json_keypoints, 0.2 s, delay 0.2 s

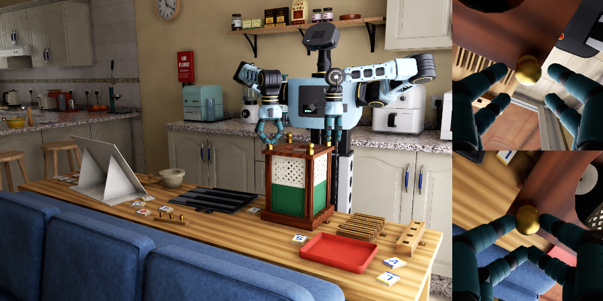R 560 -57 301, 0 0 -100, -45 89 0, 19, tips 18 -18 129, 19 18 130, -19 5 126, -19 -5 126. L 400 129 302, 0 0 -100, -95 -33 0, 39, tips 18 28 131, 19 -28 131, -19 -27 131, -19 27 131. Base. Camera 1854 474 556, -86 -47 -20, -48 88 -2
{"right": {"points": [560.3, -57.5, 421.3, 568.7, -74.9, 301.3, 551.0, -39.9, 301.4], "thumb": [18.4, -17.7, 129.1], "index": [18.6, 17.8, 130.2], "middle": [-18.6, 4.7, 125.7], "ring": [-18.6, -5.2, 125.8]}, "left": {"points": [400.1, 129.2, 422.4, 372.4, 119.6, 302.3, 428.4, 138.8, 302.5], "thumb": [18.2, 27.6, 131.4], "index": [18.6, -27.8, 131.2], "middle": [-18.6, -27.1, 130.8], "ring": [-18.6, 27.5, 130.8]}, "base": [0.0, 0.0, 0.000]}

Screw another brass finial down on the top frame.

{"right": {"points": [560.4, -73.4, 422.0, 551.8, -91.9, 301.9, 568.4, -54.1, 302.0], "thumb": [18.3, -20.1, 129.4], "index": [18.6, 20.0, 130.3], "middle": [-18.6, 6.9, 125.9], "ring": [-18.6, -7.6, 126.2]}, "left": {"points": [387.5, 115.5, 423.6, 383.1, 93.7, 303.5, 392.2, 137.7, 303.6], "thumb": [18.2, 21.1, 130.4], "index": [18.6, -18.3, 131.1], "middle": [-18.6, -18.7, 131.1], "ring": [-18.6, 18.5, 131.1]}, "base": [-0.1, 0.2, 0.000]}
